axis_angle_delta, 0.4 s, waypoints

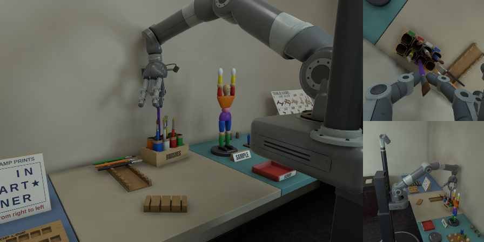R 721 169 259, -11 -2 -99, -71 70 6, 8, tips 0 -17 175, 30 110 168, 0 14 178, -30 111 168. Base. Camera -312 593 403, 87 -45 -20, -46 -89 0

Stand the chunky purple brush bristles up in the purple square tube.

position: 0.0 0.0 -5.1; rotation: -0.85 -0.18 0.49 0.2; gripper: 0.5; thumb: 0.0 0.2 -0.1; index: 0.0 0.8 -0.5; middle: 0.0 -0.3 -0.1; ring: 0.0 0.8 -0.6
base: 0.0 0.0 0.0
